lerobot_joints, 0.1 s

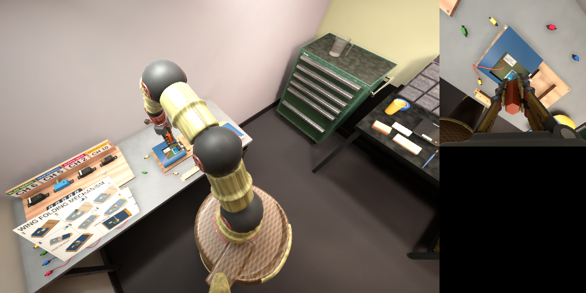R joints 15 30 36 78 -1 36 137, 614 -163 150, -3 -1 -100, 47 -88 -1, 21. Torso joints 419. Base. Camera 22 133 1046, 31 -42 -85, -80 -59 0
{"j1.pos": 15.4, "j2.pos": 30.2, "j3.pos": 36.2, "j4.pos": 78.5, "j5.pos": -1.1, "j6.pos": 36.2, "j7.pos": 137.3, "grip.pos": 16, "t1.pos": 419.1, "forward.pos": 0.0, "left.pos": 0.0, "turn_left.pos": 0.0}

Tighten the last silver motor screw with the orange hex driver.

{"j1.pos": 15.1, "j2.pos": 30.0, "j3.pos": 36.3, "j4.pos": 78.8, "j5.pos": -1.9, "j6.pos": 36.0, "j7.pos": 123.1, "grip.pos": 9, "t1.pos": 419.0, "forward.pos": 0.0, "left.pos": 0.0, "turn_left.pos": 0.0}
